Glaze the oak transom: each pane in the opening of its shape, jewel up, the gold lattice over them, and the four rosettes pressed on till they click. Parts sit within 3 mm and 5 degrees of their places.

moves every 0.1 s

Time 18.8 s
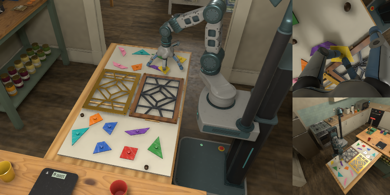C544 R525741567500600501489501401012t500485656i605500652m500515656r395500652e582636541

R468500475499464500500
R468500476499465500500i494500503r505500502
R468500476500465500500
R469499477500467501500i497500502r504500502
R475499481500476501500
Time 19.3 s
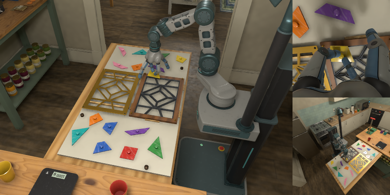C544 R509741554500600500549500413012t500485656i598500655m500515656r402500655e570638540

R483500487500487501500
R491500493500495500500
hold
hold
R501500500500500501500
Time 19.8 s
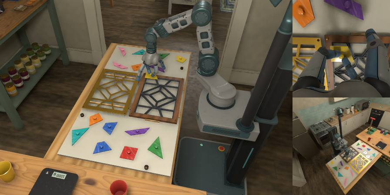C544 R506741552500600500556500417012t500485656i597500656m500515656r403500656e566639539

hold
hold
R500505500
R500509500
R501512500
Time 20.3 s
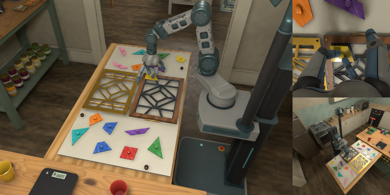C544 R506743552500600500556500417012t500485656i597500656m500515656r403500656e565639539

R501511499
R501507499
hold
hold
hold
R499502500
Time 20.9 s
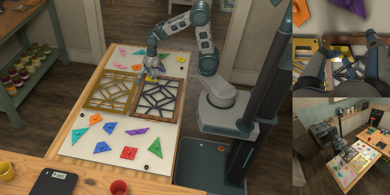C544 R506746552500600500556500417012t500485656i597500656m500515656r403500656e564639539

R499505500
R500507500
R501507500
R500506500
R500506500t500504498m500493497
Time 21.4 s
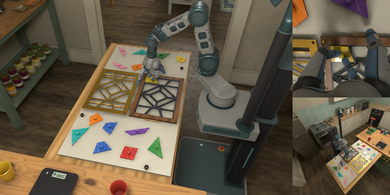C544 R506749552500600500556500417012t500485656i597500656m500515656r403500656e562640539

Rt500501499m500498499
Rt500499500m500501500
R500500500t500497500m500503500
Rt500496500m500504500
hold
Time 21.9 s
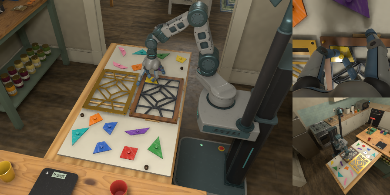C544 R506750552500600500556500417019t500481656i597500656m500519657r403500656e561640540

hold
hold
R500499500
R500492500
R500484497500501500500t500499500i509500495m500501500r491500495e510498500
R501479485500504500500i515500491m500502501r485500491
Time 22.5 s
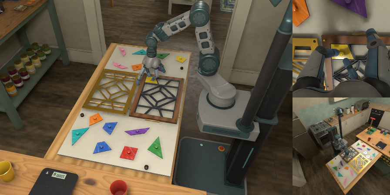C544 R506746551500600500555500416022t500479657i601500654m500520657r399500654e564640539

R502480471500508499500t500498501i518500489r479500487
R501487456500510499500i514500490r483500488
R501495448500512500500i511500492m500501500r488500491
R502499445500512500500i509500493r493500494
R502499445499512499500i507500495r496500496
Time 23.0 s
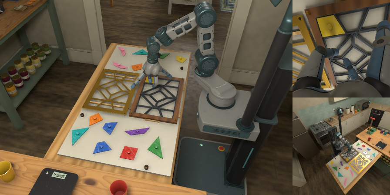C544 R507741529499600501539501408025t500478657i620500642m500522657r379500641e568637532

R502500445499512499500
R502500445499512500500i502500498r498500498
R502500445500512500500r499500499
R502500444500512500500
R502500445499512500500
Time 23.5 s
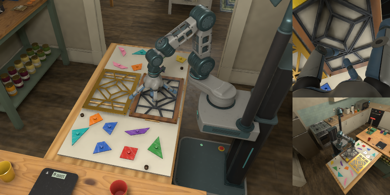C544 R508741497500600501515501401025t500478658i624500638m500522657r376500638e563636523

R502500445499512500500
R502500445499513499500
R502500444500513499500
R502500445500512500500
R502500445499512501500
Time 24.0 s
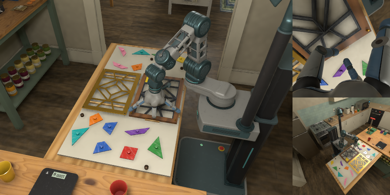C544 R509741468500600501492501400025t500478658i624500638m500522657r376500638e555637509

R502500445499512500500
R502500445499512500500
R502500445500512500500
R502500447500512500500e487509466
R501502450499511500500
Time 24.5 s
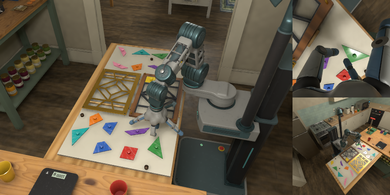C544 R510741439500600501470501405026t500478658i624500638m500522657r376500638e547640491

R501503456499510500500
R501506467499507501500
R501508479499504501500
R500505491
hold
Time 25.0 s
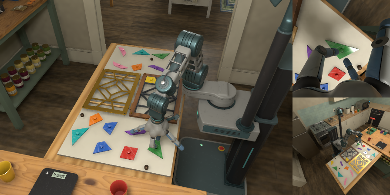C544 R510744426500600500461500408026t500478658i624500638m500522657r376500638e544643479

hold
R501500501
hold
R500504500
R501511500
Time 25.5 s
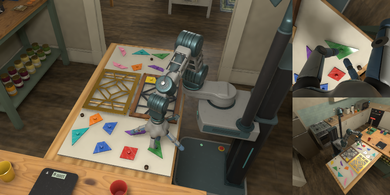C544 R510745426500600500462500408026t500478658i624500638m500522657r376500638e544643479

R501516500
R501516500
R500514500
R500511500
R500507500
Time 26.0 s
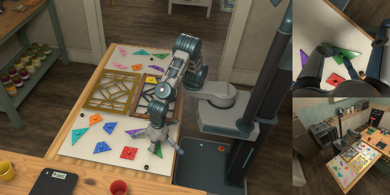C544 R510752426500600500462500408025t500478657i624500638m500522657r376500638e542646476

hold
Rt500504500m500496500
R500503500
Rt500504500m500496500
Rt500504500m500496500
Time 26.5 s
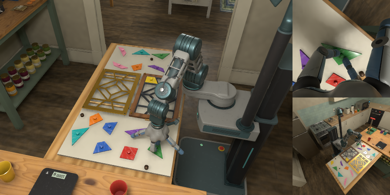C544 R510752426500600500462500408017t500482657i624500638m500518657r376500638e542646476

Rt500504501m500496501
Rt500499501
Rt500500499m500499499
Rt500503497i498500502m500495496r503500502
Rt500507496i494500505m500492495r507500506
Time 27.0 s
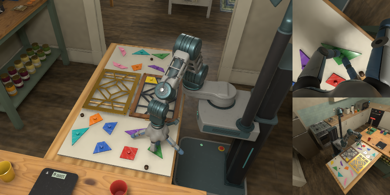C544 R510752426500600500462500408013t500484656i623500639m500515656r378500639e542646476

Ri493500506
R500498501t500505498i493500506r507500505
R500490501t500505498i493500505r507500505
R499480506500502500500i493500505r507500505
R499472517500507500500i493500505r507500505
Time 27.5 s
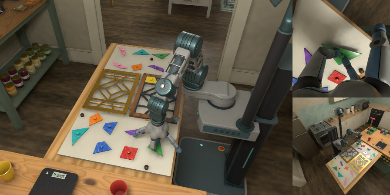C544 R510747428500600500460500409012t500484656i613500647m500515656r388500648e543644478

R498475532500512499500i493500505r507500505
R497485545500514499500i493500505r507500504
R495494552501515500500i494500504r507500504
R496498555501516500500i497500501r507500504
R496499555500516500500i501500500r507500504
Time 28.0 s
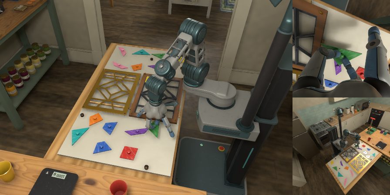C544 R508741453500600500437500423012t500484656i604500653m500515656r398500654e549639497

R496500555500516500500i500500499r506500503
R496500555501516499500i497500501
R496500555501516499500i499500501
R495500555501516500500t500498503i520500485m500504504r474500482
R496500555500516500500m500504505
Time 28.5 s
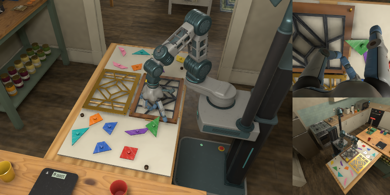C544 R506741482500600500417500444003t500488656i613500647m500510655r391500650e557637513

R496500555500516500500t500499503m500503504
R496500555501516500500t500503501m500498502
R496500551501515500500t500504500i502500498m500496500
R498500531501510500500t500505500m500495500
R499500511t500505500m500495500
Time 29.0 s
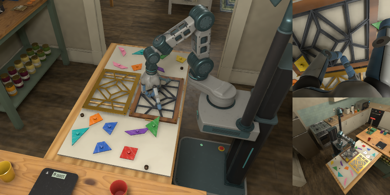C544 R505741505500600500406500465000t500491658i624500638m500508658r377500638e562636522

Rt500503499i499500501m500495498r500500501
R500500499500500500500t500505497i496500503m500491495r501500502
R501495499t500501497i497500503m500495496
R501490496t500493500i499500500m500506499r501500500
R501491482t500487500i503500498m500514500r499500499
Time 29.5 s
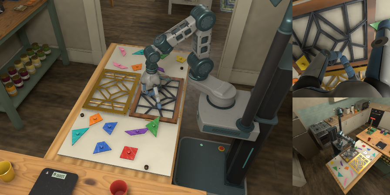C544 R505738503500600500406500466001t500488657i622500640m500509657r377500639e564636523

R502496467t500487501m500515501
R503499455500499500500
R504500449
R504500448500499500500
R503500447
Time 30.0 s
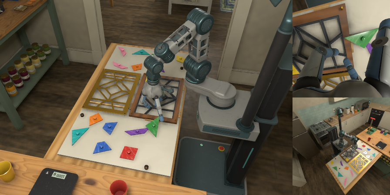C544 R506738481500600500406500465026t500477658i624500639m500522658r376500639e559636514

R503501450500499500500
R504502456
R503503466
R502505477499499500500
R501504489
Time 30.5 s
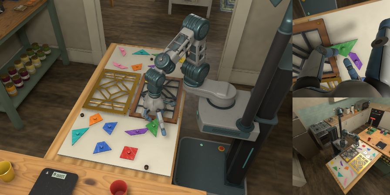C544 R508740460500600501407500463026t500477658i624500638m500522658r376500638e553637503

R500502497
R500500500
hold
hold
R499504500500488499500
R499507500500476499500
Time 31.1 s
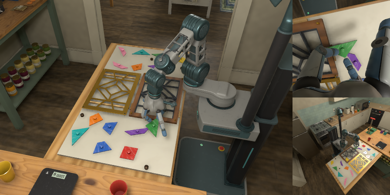C544 R508740460500600500409500458026t500477658i624500638m500522658r376500638e552637502

R498509499500471500500
R498509499500470500500
R499509499500470500500
R498509499499470499500
R499509499499471499500
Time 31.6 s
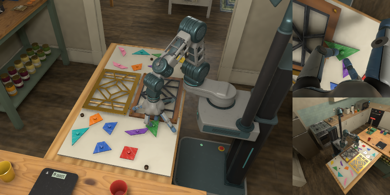C544 R507745459501600500445501417026t500477658i624500638m500522658r376500638e549639500

R499509500500473500500
R500511500500483500500
R500513500500493500500
R500513500
R500512500t500503501m500494500
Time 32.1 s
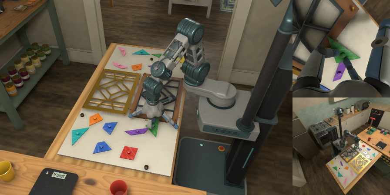C544 R507750459501600501469501405023t500480656i624500638m500522658r376500638e546640497

R500511499t500501502
Rt500499503m500494500
Rt500493504m500495500
Rt500493503m500494499
Rt500496502m500496498
Rt500500501i498500502m500492495r502500502
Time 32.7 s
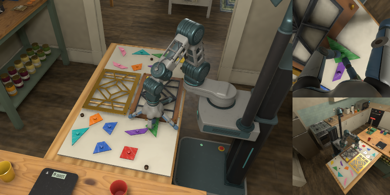C544 R506750459501600501469501405012t500485654i624500638m500516658r376500638e546640497

Rt500502500i493500506m500490494r507500506
R501507501
R500500501i493500506r507500506
R500491503500502500500i493500505r507500505
R500479513500506500500i493500505r507500505
